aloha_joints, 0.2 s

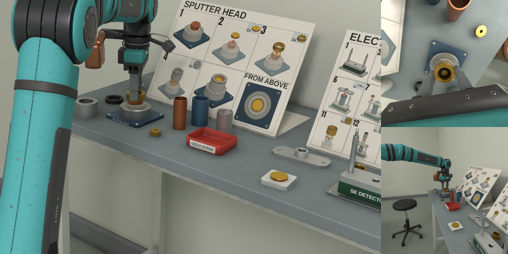R joints -37 19 83 0 78 -96, 694 471 69, 0 0 -100, -74 -67 0, 47. Camera -289 -718 600, 66 66 -37, 72 -69 5
[-0.638, 0.337, 1.443, 0.005, 1.357, -1.667, 0.43]

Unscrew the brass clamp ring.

[-0.638, 0.337, 1.444, 0.004, 1.360, -2.295, 0.34]
